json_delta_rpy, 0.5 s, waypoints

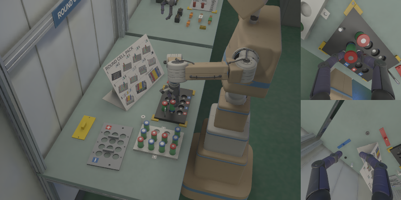R 533 -357 333, 24 -1 -97, -68 72 -17, 44, tips 0 -30 146, 0 30 147. L 351 169 87, 0 0 -100, 71 -70 0, 26, tips 0 22 146, 0 -21 146. Base. Camera 147 1421 1369, 18 -68 -71, -96 -26 0

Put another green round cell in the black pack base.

{"right": {"position": {"x": 0.0, "y": 0.6, "z": 0.3}, "thumb": {"thumb_x": 0.0, "thumb_y": -0.3, "thumb_z": 0.0}}, "left": {"position": {"x": 0.7, "y": 0.5, "z": -10.4}, "rotation": {"roll": -0.2, "pitch": -0.1, "yaw": 0.0}, "grip": 0.10, "thumb": {"thumb_x": 0.0, "thumb_y": -14.9, "thumb_z": -5.3}, "index": {"index_x": 0.0, "index_y": 22.7, "index_z": -8.8}}, "base": {"forward": 0.2, "left": -0.6, "turn_left": 0.0}}
